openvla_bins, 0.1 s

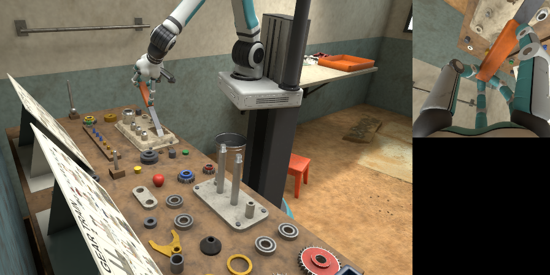R -257 -221 1204, -44 46 77, -89 -13 -43, 21, tips 0 -17 144, 90 -30 144, 13 19 145, -8 12 144, -89 -29 145. Base. Camera 572, 4 -89 -45

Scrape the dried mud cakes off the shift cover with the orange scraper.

120 123 144 121 129 125 9 128 128 128 128 128 128 128 128 128 128 128 128 128 128 128 128 128 128
